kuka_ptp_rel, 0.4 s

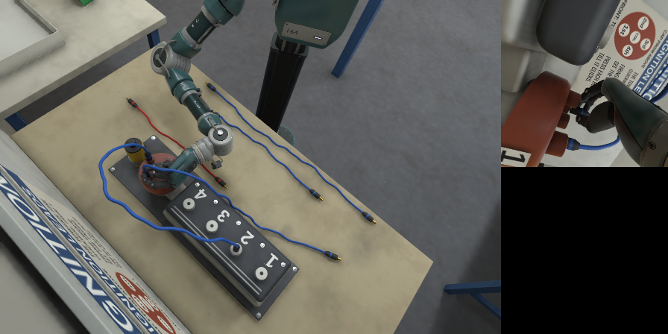R joints 28 39 -50 103 -41 -90 9, 569 -319 159, 16 -97 -17, 98 14 11, 9, tips 14 31 125, 29 55 125, 7 57 124, -10 43 56, -22 42 51. Torso joints 735. Base. Camera 846 -66 930, -43 2 -90, -20 97 12

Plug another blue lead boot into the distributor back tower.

PTP_REL {A1 -0.56, A2 -0.17, A3 0.11, A4 -0.59, A5 -0.74, A6 0.60, A7 1.92}
GRIP(0.0)
SET_thumb({thumb_x 1.3, thumb_y 0.8, thumb_z -0.5})
SET_index({index_x -0.5, index_y -1.4, index_z -0.5})
SET_middle({middle_x -0.1, middle_y -1.8, middle_z -1.1})
